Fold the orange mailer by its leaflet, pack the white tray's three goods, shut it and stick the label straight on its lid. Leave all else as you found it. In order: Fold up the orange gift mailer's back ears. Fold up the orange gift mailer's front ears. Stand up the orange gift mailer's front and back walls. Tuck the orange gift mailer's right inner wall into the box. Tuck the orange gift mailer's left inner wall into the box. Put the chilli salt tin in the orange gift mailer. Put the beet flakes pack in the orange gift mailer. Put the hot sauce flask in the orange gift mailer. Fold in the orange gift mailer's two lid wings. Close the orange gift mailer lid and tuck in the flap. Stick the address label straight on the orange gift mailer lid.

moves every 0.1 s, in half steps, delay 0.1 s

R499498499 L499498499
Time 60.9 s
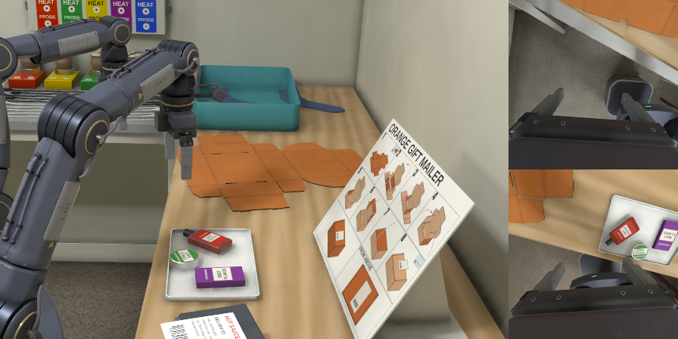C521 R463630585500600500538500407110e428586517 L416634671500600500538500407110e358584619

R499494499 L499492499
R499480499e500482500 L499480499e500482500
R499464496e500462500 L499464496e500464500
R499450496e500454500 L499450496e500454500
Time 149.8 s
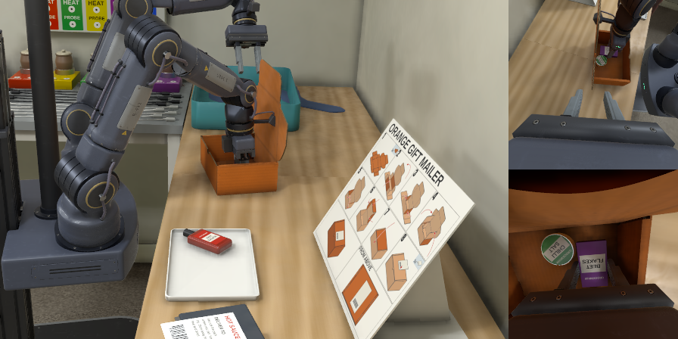C521 R497664650507600501524500403051e450567596 L500609714513583446403499476040e420568718

hold
R497500497
hold
R499500499500500500510
R499500499500500500509
hold
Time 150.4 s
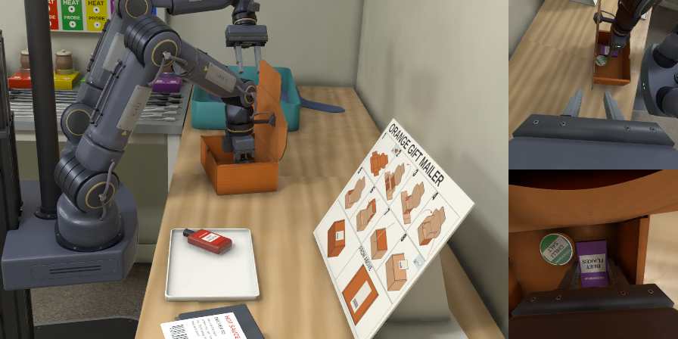C521 R497664649507600502524500403051e449567596 L500609714513583446403499476040e420568718

hold
hold
hold
R497494500
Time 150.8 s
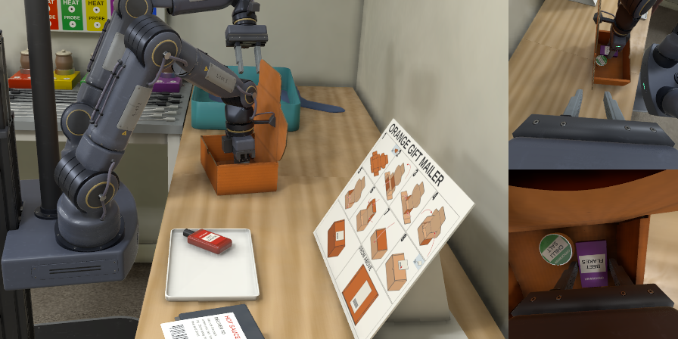C521 R497664649506600501524500403060e449567596 L500609714513583446403499476040e420568717

R497472500
R499444499
R499418499
R499406499500500500510
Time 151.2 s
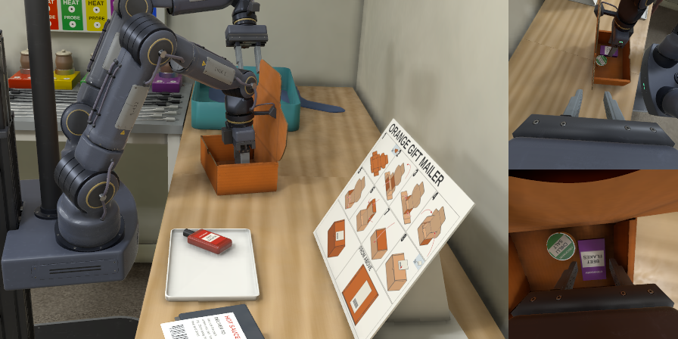C521 R497654649507600501524500403060e446565593 L500609714513583446403499476040e420568717

R496420493
R494446481500504500500
R489472456500512500500
R485486433500518500500
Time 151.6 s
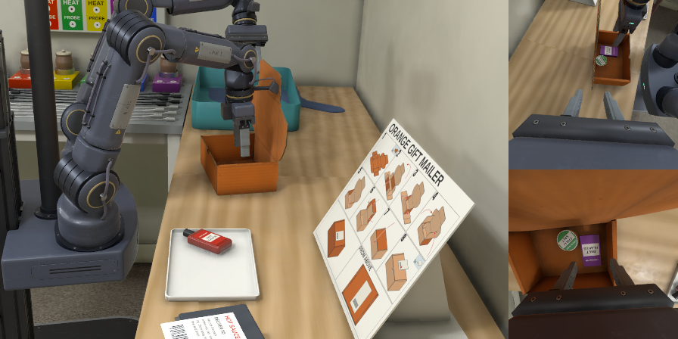C521 R496641645507600501521500402070e441563588 L500609715513583446403499476040e420568718

R480492410500522500500
R475496398500526500500
R474498391500528500500
R474498391500528500500
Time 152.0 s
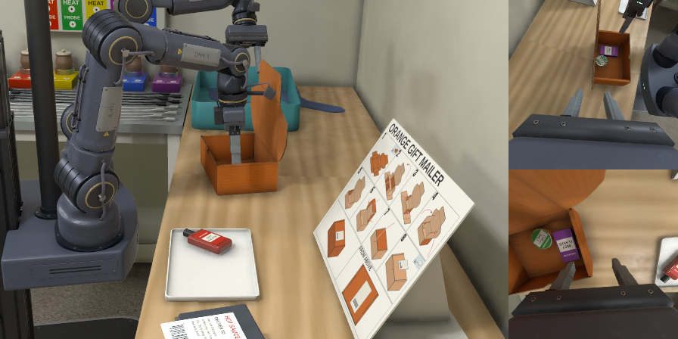C521 R491641625507600501503500400070e429562575 L500609714513583446403499476040e420568718

R475500396499528501500
R475504393499530501500
R477510391500532500500
R479516391499534499500
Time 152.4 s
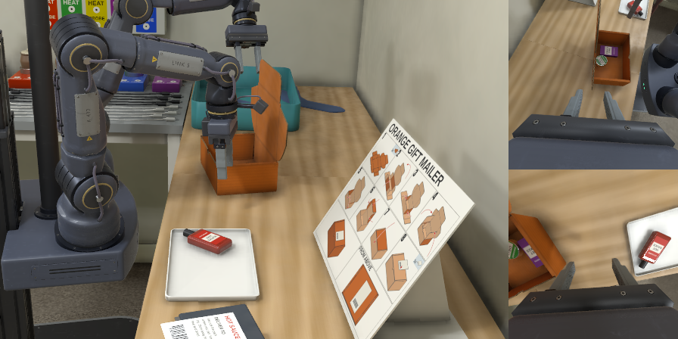C521 R487642602507600499481501402070e416564566 L500609714513583446403499476040e420568718

R482520394497534500500
R483526396499534501500
R485528397500534500500
R484528403500534500500
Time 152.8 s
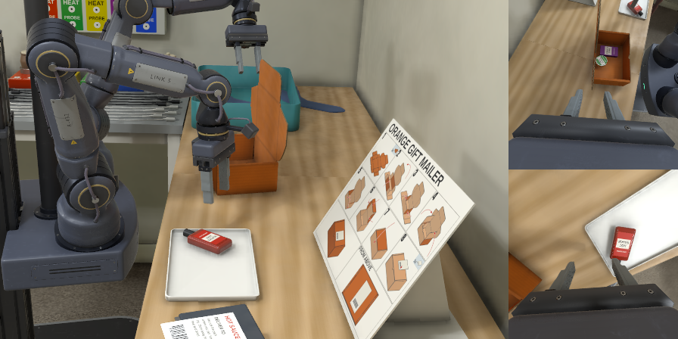C521 R484646582506600498460500409070e409565563 L500609714513583446403499476040e420568718

R485524416500530500500
R490518436499522499500
R495508464497512500500
hold
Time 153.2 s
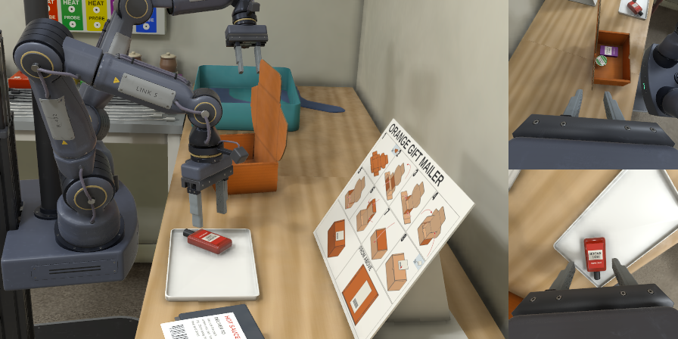C521 R481651566506600496443501418070e405565563 L500609714513583446403499476040e420568718

hold
R499500501
R499504501
R496526501500498500500
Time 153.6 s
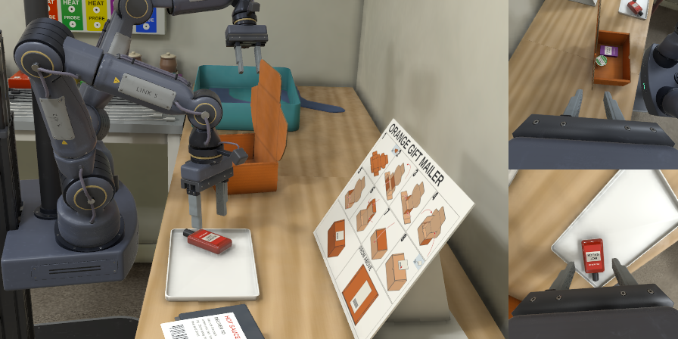C521 R481651566506600496442500418070e405565563 L500609714513583446403499476040e420568718

R493548501
R493548501501498499500
R494534500
R497520500
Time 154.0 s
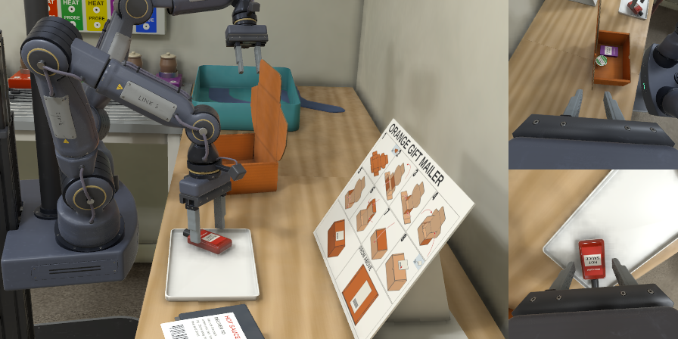C521 R481660566506600496443500418070e408564564 L500609714513583446403499476040e420568717

R500512500
hold
hold
R497498500500500500475
hold
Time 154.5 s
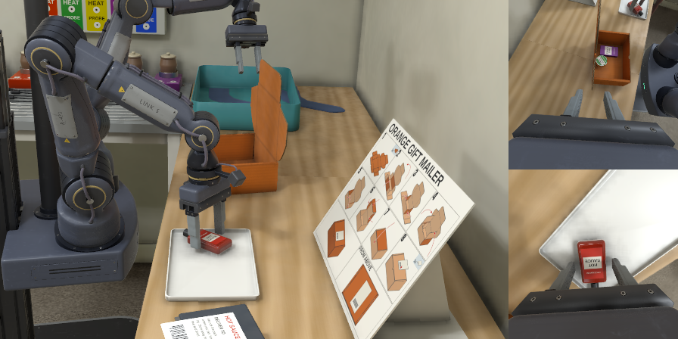C521 R481662566506600496443500418070e410564565 L500609714513583446403499476040e420568717

hold
hold
hold
hold
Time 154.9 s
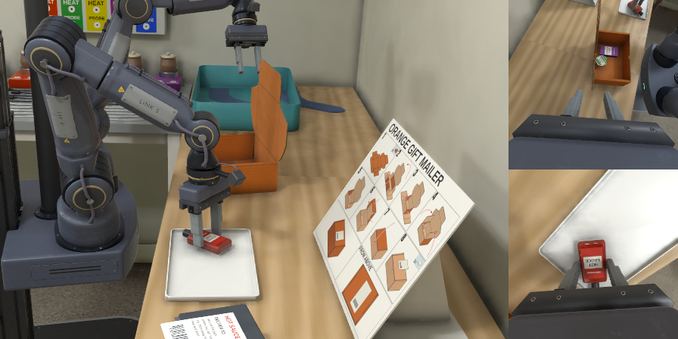C521 R480662566506600496443500418050e409564565 L500609714513583446403499476040e420568718

R500498500500500500493
hold
hold
R497498500500500500504
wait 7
R499498501
hold
hold
hold
R499474501
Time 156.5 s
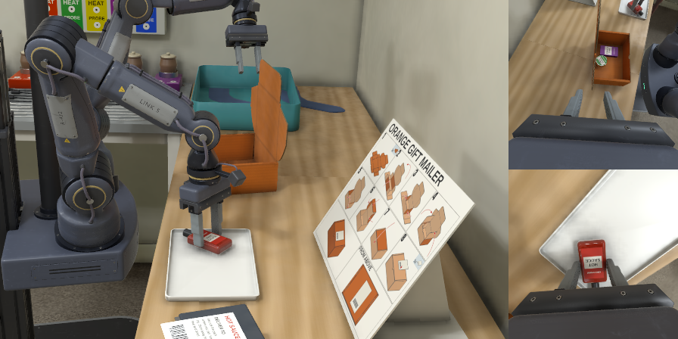C521 R481662566506600496443500418050e410564565 L500609714513583446403499476040e420568718

R498450504499498499500
R499440514499494499500
R502444528500490500500
R506450551500484500500
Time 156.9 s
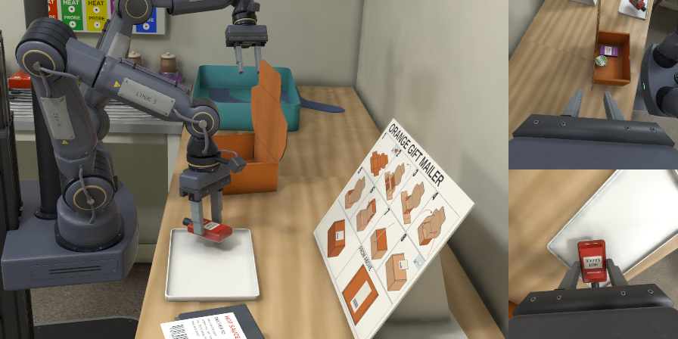C521 R481653568506600496446500416050e404565563 L500609714513583446403499476040e420568718

R508458571500476500500
R512462590500470500500
R512466602501466501500
R514470607500466500500
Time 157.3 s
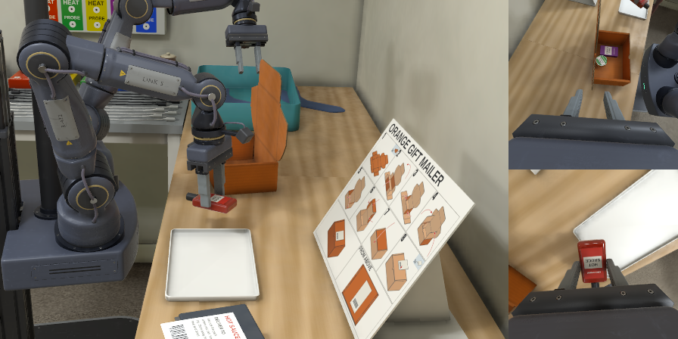C521 R483644584507600497462500408050e408565563 L500609714513583446403499476040e420568717

R512472608500468500500
R511478609501470499500
R509484608503474500500
R508492609501478501500
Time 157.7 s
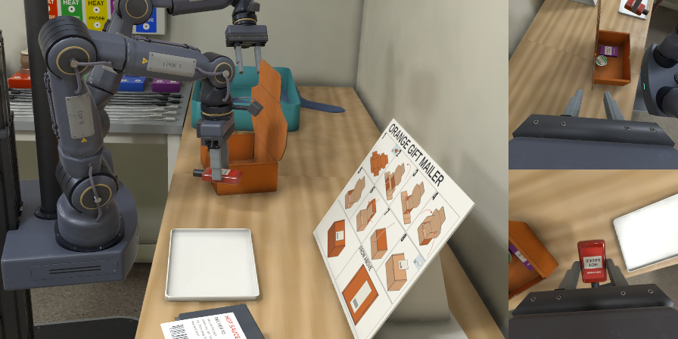C521 R486639607507600498484500401050e419563568 L500609714513583446403499476040e420568717

R508496609500480500500
R508498612501482499500
R507498608501484499500
R508500609501482499500e552500569
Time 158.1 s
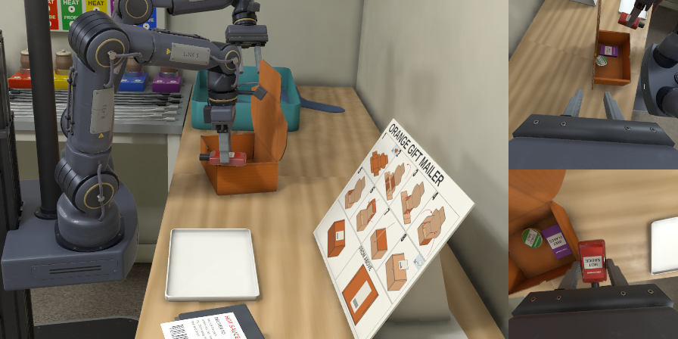C521 R488639628507600499497499400050e429562575 L500609714513583446403499476040e420568717

R508500607501482499500
R508498609501482499500
R509498611500482500500
R508500609500482500500
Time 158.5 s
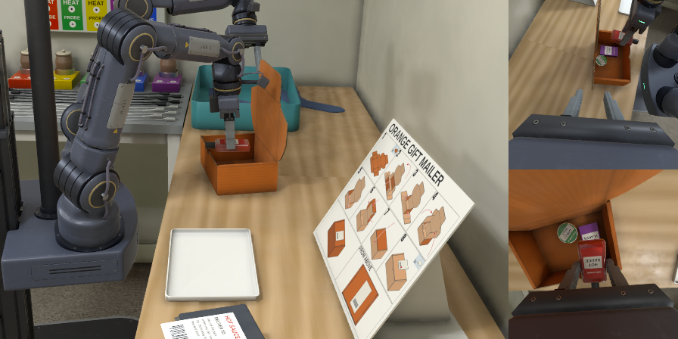C521 R490639651507600500510500400050e439563590 L500609714513583446403499476040e420568717

R507500608501482499500
R506502584501486499500
R504510561501490499500
R501534531
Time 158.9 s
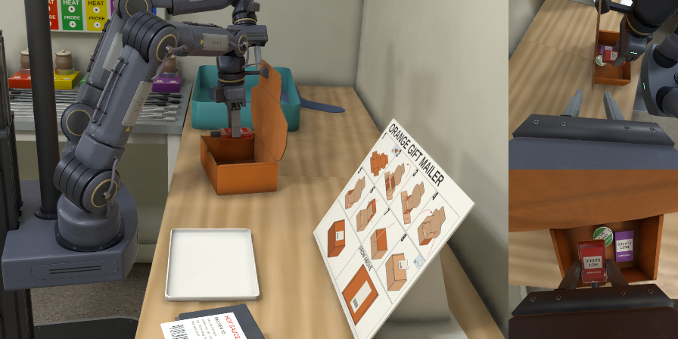C521 R491639673507600501522499402050e448567606 L500609715513583446403499476040e420568717

R499560511500498500500
R500586503
R500596500
R497570497
